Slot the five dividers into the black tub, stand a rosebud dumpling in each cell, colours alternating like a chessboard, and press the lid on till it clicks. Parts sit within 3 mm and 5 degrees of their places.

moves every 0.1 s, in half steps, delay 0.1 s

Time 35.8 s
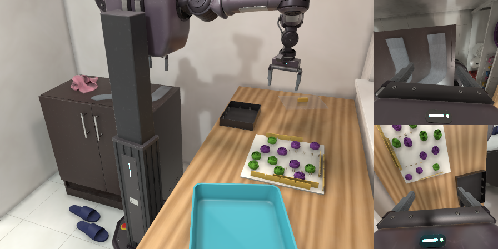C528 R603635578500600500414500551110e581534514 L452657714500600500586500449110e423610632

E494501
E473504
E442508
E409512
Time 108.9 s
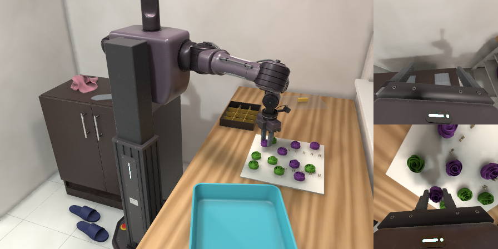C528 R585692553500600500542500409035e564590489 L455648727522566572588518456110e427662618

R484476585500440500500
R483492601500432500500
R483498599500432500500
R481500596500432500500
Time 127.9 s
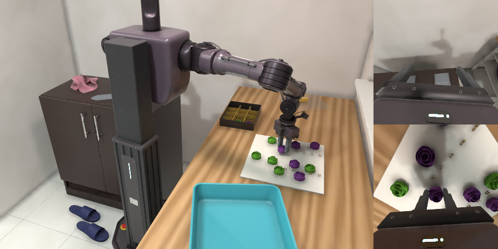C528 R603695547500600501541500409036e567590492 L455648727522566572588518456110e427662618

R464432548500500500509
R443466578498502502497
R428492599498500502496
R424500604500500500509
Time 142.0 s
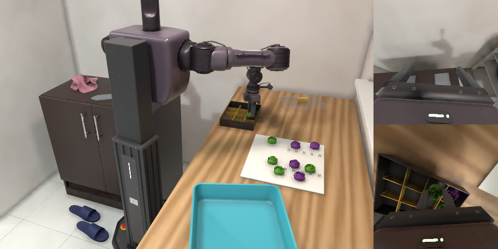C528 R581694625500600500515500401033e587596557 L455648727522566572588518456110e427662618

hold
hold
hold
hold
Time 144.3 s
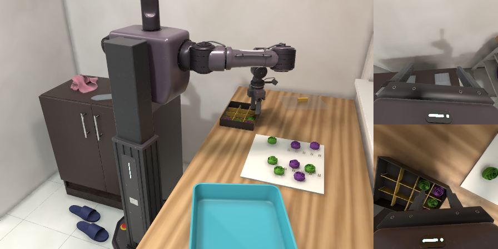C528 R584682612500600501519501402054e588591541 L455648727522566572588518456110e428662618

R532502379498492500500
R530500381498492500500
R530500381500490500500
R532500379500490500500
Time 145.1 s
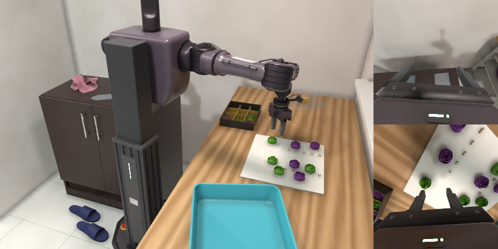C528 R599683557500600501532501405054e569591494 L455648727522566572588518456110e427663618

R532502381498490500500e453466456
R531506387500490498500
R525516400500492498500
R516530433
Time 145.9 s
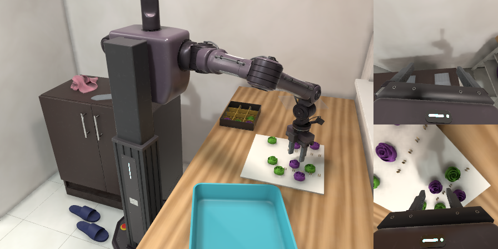C528 R609691522500600500541500409054e557585483 L455648727522566572588518456110e428662618

hold
hold
R498500500
hold
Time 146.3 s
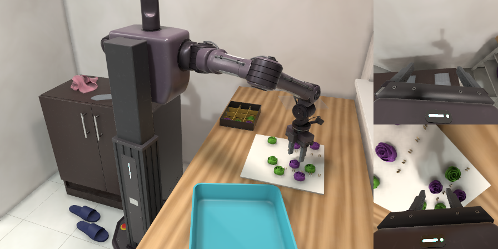C528 R609691522500600500540500409054e557585483 L455648727522566572588518456110e428662617

R498498500
hold
hold
R498516500
R498536500500500500497
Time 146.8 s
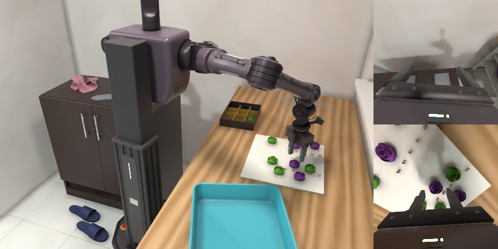C528 R609691522500600500540500409054e557585483 L455648727522566572588518456110e428662618

R496540500e517510512
R496532500e513510510
R498516498e508508505 Le493504507
hold
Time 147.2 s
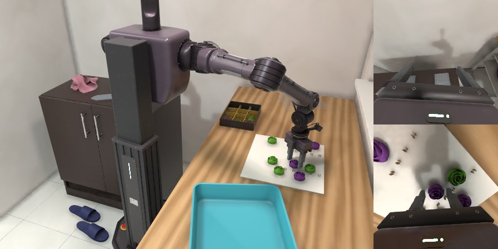C528 R609699522500600500540500409054e560586486 L455648727522566572588518456110e428662617

R496498500500500500497
hold
R498498500500500500497
hold
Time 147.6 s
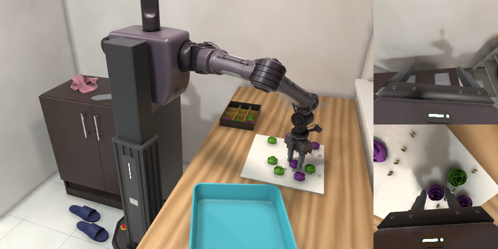C528 R609700522500600500540500409048e560587486 L455648727522566572588518456110e428662618

R498498500500500500497
hold
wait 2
R498498500500500500497
R498498500500500500496
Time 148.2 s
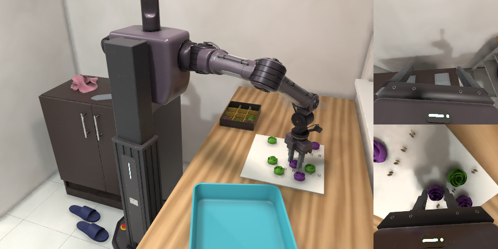C528 R609700522500600500540500409042e560587486 L455648727522566572588518456110e428662618

hold
hold
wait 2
R496498500500500498497
R496498500500500498496
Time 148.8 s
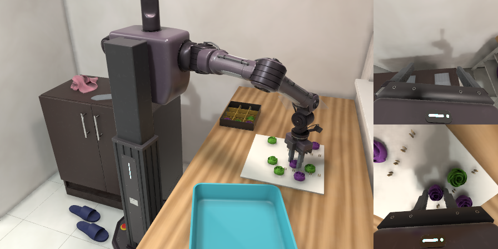C528 R609700522500600500540500409039e560587486 L455648727522566572588518456110e428662618

R496498498500500500509
R498498498500500500497
R498498500500500500496
R498498500500500500509
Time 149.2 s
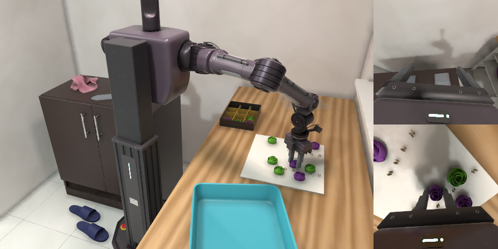C528 R609700522500600500540500409037e560587486 L455648727522566572588518456110e428662618

hold
hold
hold
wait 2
R498472500
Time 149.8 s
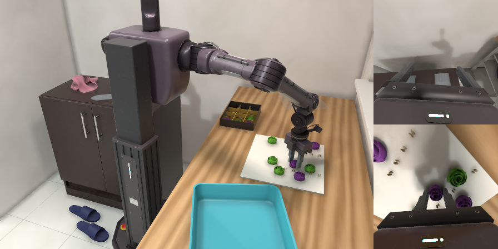C528 R609700522500600500540500409037e560587486 L455648727522566572588518456110e428662618

R498444502
R490424513
R482420532
R472446567e508506505
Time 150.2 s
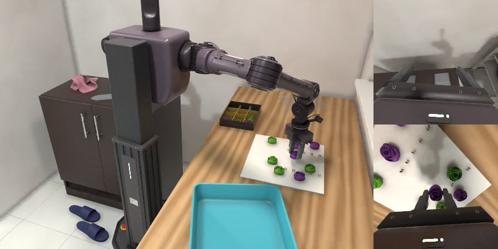C528 R608687524501600500540500409037e556585483 L455648726522566572588518456110e428662618

R463478598e532516522
R457494614e548518538
R455500616
R455500614
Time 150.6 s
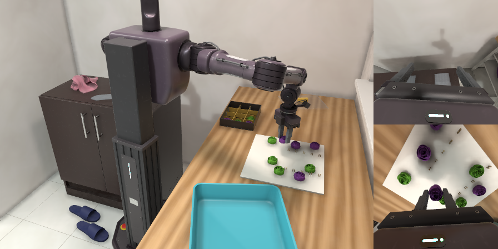C528 R600682546500600500540499409037e561587487 L455648727522566572588518456110e427662618

R453498611
R453498611
R455498614
R455500614
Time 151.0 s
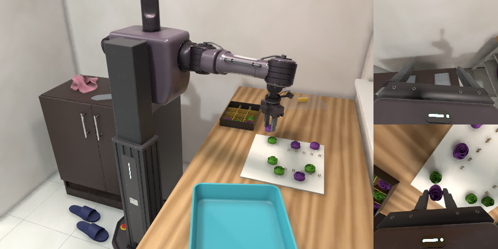C528 R590682572500600500540500409037e575590501 L455648727522566572588518456110e427663618

R455500614
R455498612502500500500e540508611
R453498611
R455498612
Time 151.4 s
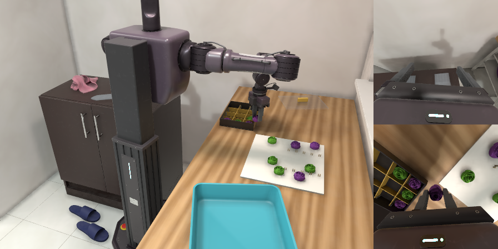C528 R581683597500600500540500409037e585593524 L455648727522566572588518456110e427662618

R453500609e510492626
R455498610e500478627
R460500602e489474617 Le502502504
R470512571e486490585
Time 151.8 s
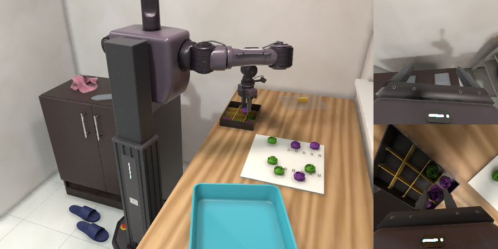C528 R571683622500600500540500409037e588592551 L455648727522566572588518456110e428662617

R483518540e488504549
R492516513e494504521
Re499502510
R498498498
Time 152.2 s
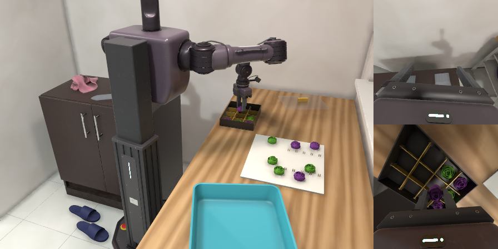C528 R568687630500600500540500409037e585590564 L455648727522566572588518456110e427663618

hold
hold
hold
R498512498
R498526498500498500500
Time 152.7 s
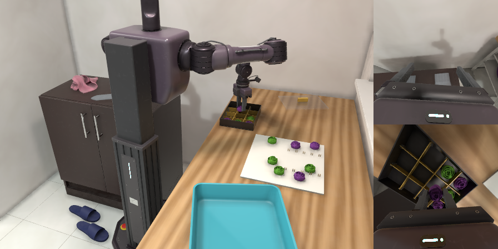C528 R568687630500600501540500409037e585590564 L455648727522566572588518456110e427662618

R498530498
R498528500
R498524500
R498522498
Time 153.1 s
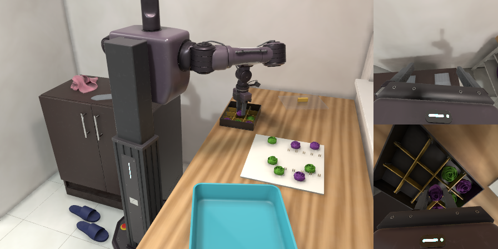C528 R568694630500600500541500409037e585593565 L455648727522566572588518456110e427662618

R498512498
R498502498
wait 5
R498498500500500500510
R498498500500500500508
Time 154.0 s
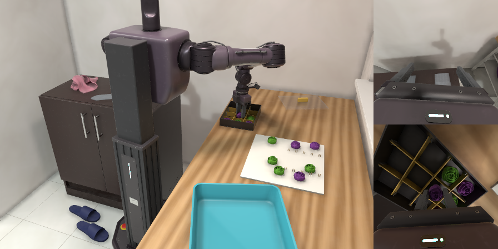C528 R568696630500600500541500409037e585595565 L455648727522566572588518456110e427662618

R498498498
hold
hold
hold
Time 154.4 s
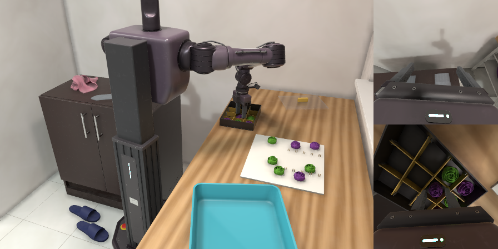C528 R568696630500600500541500409045e585595565 L455648727522566572588518456110e427662618

hold
hold
R498472500
R499446494500500500509
R504436468500502500500
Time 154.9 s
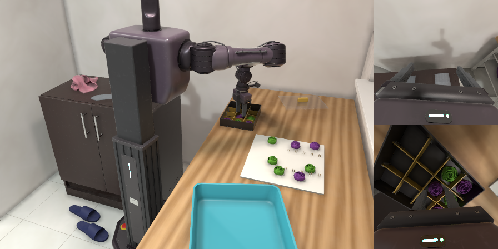C528 R568692630500600500541500409045e585594565 L455648727522566572588518456110e427662618

R509440437500506500500
R517462407500508500500
R521488388500508500500
R522500380498508500500
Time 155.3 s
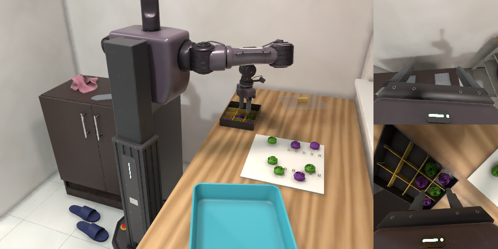C528 R571682614500600501537501407054e588590550 L455648727522566572588518456110e427662618

R522502380498508500500
R521502382500510500500
R519500381500510500500
R520500379500508500500
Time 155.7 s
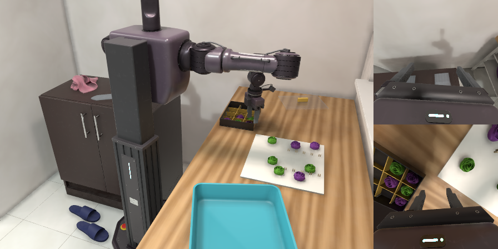C528 R576683588500600501530501405054e584591521 L455648727522566572588518456110e427662618

R522500380500508500500
R519500381498510500500
R519500383498510500500e423484413 Le500500500
R519500381500508500500e420464425
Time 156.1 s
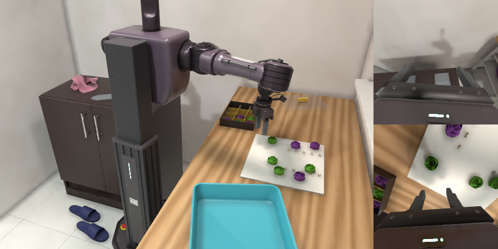C528 R581683561500600501524500403054e570591495 L455648726522566572588518456110e428662618

R522500380500508500500e421462437 Le498500504
R521508388500508500500e427474452
R517518401498508500500e443484467 Le497502508
R509532437498506500500e476490485
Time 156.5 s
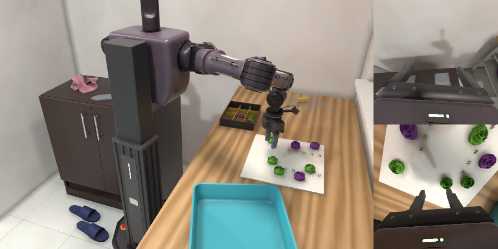C528 R586684535500600501518501402054e551584480 L455648726522566572588518456110e427663618

R505540472e500500498
R501526490
R498506498
R496498500500500498500
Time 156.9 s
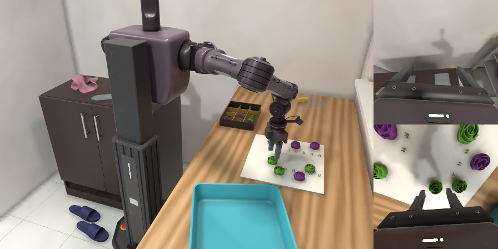C528 R588691529500600500516500401054e549584478 L455648727522566572588518456110e428662618

hold
hold
hold
hold
hold
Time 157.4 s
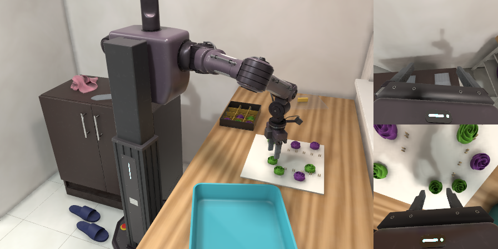C528 R587691529500600500516500401054e548584478 L455648727522566572588518456110e428662618

hold
R498498502
hold
R498498502
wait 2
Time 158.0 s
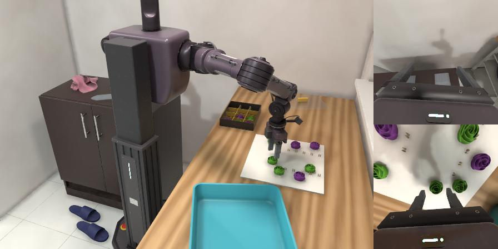C528 R587691529500600500516500401054e549584478 L455648727522566572588518456110e428662618

R496518498
R496536498500500500497
R500540500
R500532500
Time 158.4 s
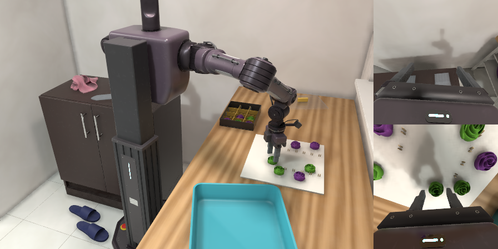C528 R587696529500600500516500401054e551584479 L455648727522566572588518456110e428662618

R498518500500500500497
hold
R496498498500500498497
hold
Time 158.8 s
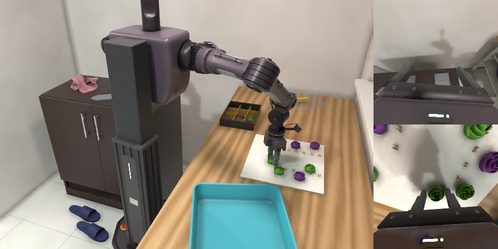C528 R587700529500600500516500401045e554585481 L455648727522566572588518456110e428662618

R496498500500500500497
R498498500
R498498500500500500497
R498498500
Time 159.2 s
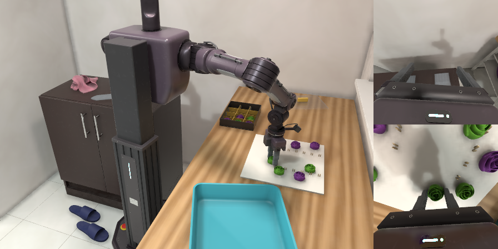C528 R587700529500600500516500401042e553585481 L455648727522566572588518456110e428662618

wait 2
R498498500500500500497
R498498500500500500496
R498498500500500500509
R498498498500500500497
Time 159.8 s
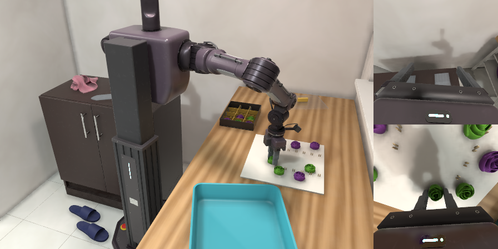C528 R587700529500600500516500401038e554585481 L455648727522566572588518456110e428662618

hold
hold
hold
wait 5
R496468500e481500488
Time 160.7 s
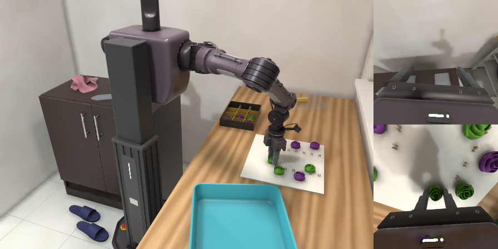C528 R587700529500600500516500401036e554585481 L455648727522566572588518456110e428662618

R496438504
R492422521
R483422544
R473450581
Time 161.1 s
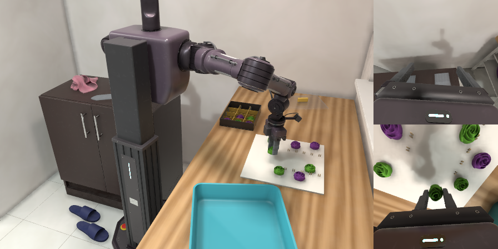C528 R586686532500600500516500401036e549583478 L455648726522566572588518456110e428662618

R465482613e572522542
R462496624e591530567
R460500624500500500500e595526585
R456500624
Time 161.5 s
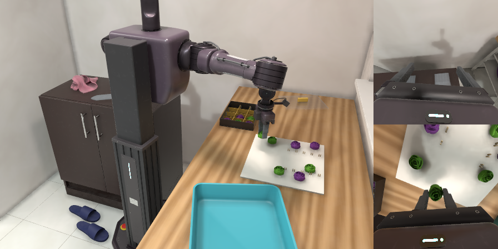C528 R579682557500600500516500401036e562587487 L455648727522566572588518456110e428662618

R456498624
R458498622
R460498624
R458500624e544516642
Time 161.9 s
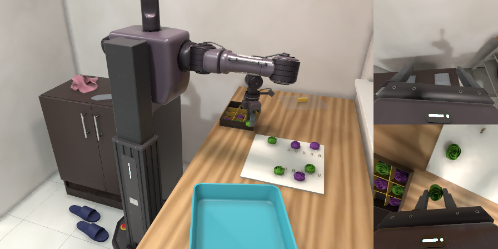C528 R570683585500600500516500401036e581592512 L455648727522566572588518456110e427662618

R458500622e528508644
R458498622502500500500e514488646
R458498622e500468645
R460496620e484468641 Le504500500
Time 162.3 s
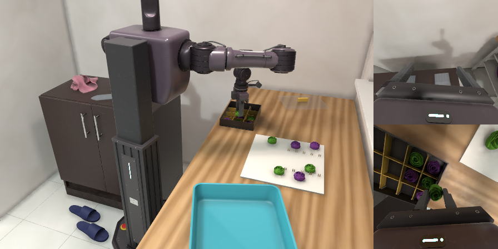C528 R561683613500600500516500401036e588593544 L455648727522566572588518456110e428662618

R463500613e472484624
R471512581e474506588
R483522546
R492516517
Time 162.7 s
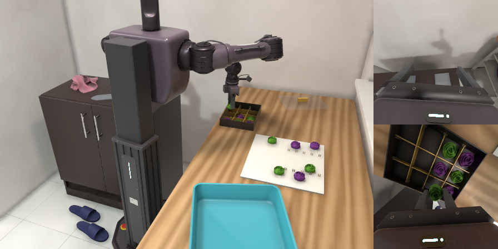C528 R554685635500600500516500401036e583589570 L455648727522566572588518456110e427662618

hold
hold
hold
hold
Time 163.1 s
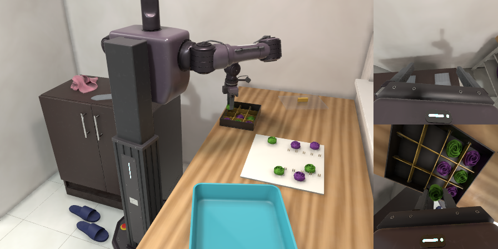C528 R554686636500600500516500401036e582590573 L455648727522566572588518456110e427662618

hold
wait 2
R500498496
hold
hold
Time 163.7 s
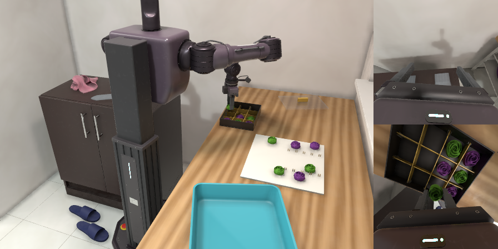C528 R554686635500600500516500401036e582591573 L455648727522566572588518456110e427662618

hold
R498514500
R496528498
R496530498
R498526498
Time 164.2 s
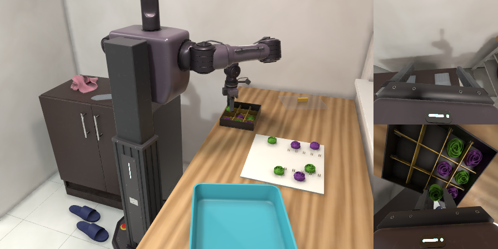C528 R554690635500600500516500401036e582592573 L455648727522566572588518456110e427662618

R498526498
R498522498
R500512500
hold
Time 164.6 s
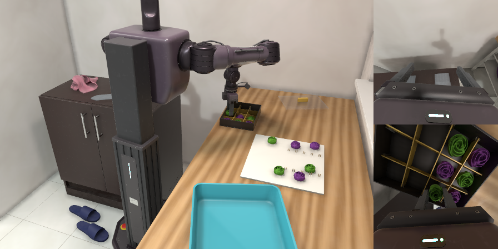C528 R554695635500600500516500401036e581595574 L455648727522566572588518456110e427662618

R498498498
hold
hold
hold
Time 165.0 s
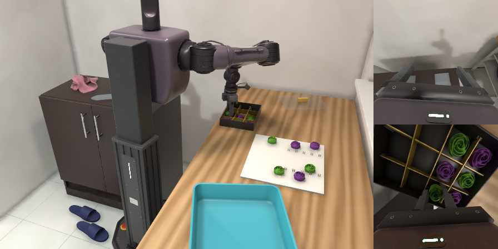C528 R554696635500600500516500401036e581595574 L455648727522566572588518456110e427662618

hold
hold
hold
hold
hold
R498498498500500500509
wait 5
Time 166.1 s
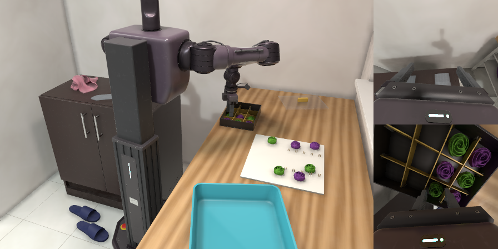C528 R554696635500600500516500401045e581595574 L455648727522566572588518456110e427662618

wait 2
R498472500
R501446494500500498509
R512436469
R521440440
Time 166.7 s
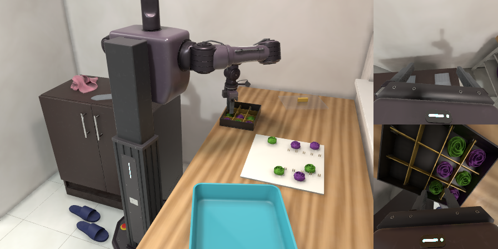C528 R554690635500600501516500401045e582593573 L455648727522566572588518456110e427662618

R534462413e524478412
R542488394e520488396
R543500386
R543500386
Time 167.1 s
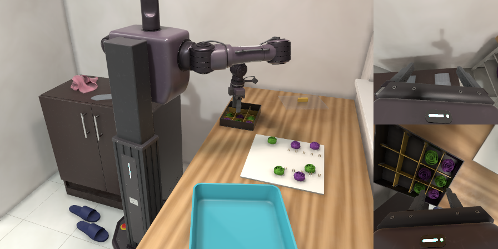C528 R561682617501600501516501401054e587588553 L455648727522566572588518456110e428662618

R543500386
R545500386
R543500386
R543500386
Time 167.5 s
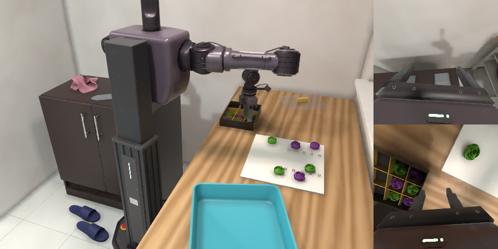C528 R572682592500600501516501401054e585590523 L455648727522566572588518456110e427662618

R543500386
R543500388
R543500388
R541500386e433476430 Le498500502
